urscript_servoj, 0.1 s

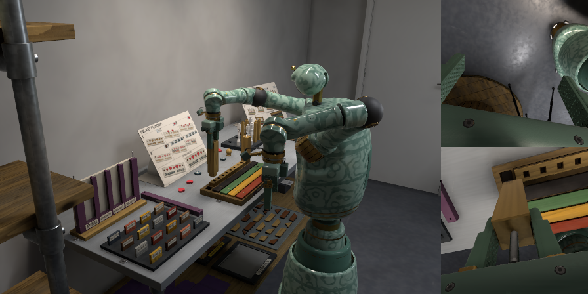R joints 114 -9 -90 56 -117 118 41, 521 84 240, 1 0 -100, -26 -97 0, 36. L joints 53 147 -56 117 153 -92 5, 175 564 275, 0 1 -100, 0 -100 -1, 110. Torso joints 279. Base. Camera 13 1641 839, 27 -90 -35, -96 -29 0
servoj([1.9914, -0.1559, -1.5718, 0.9805, -2.0468, 2.0619, 0.7148]) # right
rq_move(173) # right
servoj([0.9305, 2.5738, -0.9751, 2.0421, 2.6697, -1.6026, 0.0817]) # left
rq_move(0) # left
set_torso([0.279])
set_base([0.000, 0.000, 0.0000])

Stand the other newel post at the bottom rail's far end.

servoj([1.9484, -0.2192, -1.5975, 0.8653, -2.0563, 2.0178, 0.6717]) # right
rq_move(196) # right
servoj([0.9311, 2.5761, -0.9743, 2.0441, 2.6713, -1.6030, 0.0820]) # left
set_base([0.000, 0.000, -0.0001])
